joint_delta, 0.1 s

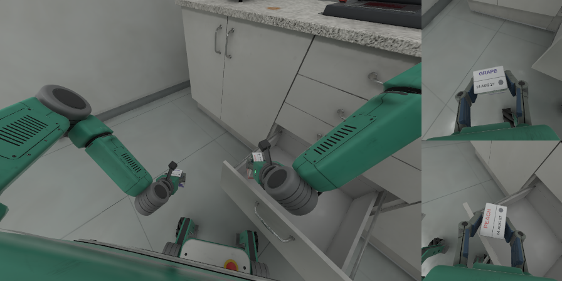R joints 110 10 42 137 27 76 -41, 407 -101 385, 71 12 -69, 17 -98 0, 36. L joints 80 30 37 129 1 85 -46, 377 213 231, 71 0 -71, 0 -100 0, 47. Torso joints 10. Base. Head 10 50. Camera 118 14 823, 63 11 -77, 17 -98 0

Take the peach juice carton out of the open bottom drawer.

R470420546486545554524497 L500500500501500501500498 B500500500 E500500
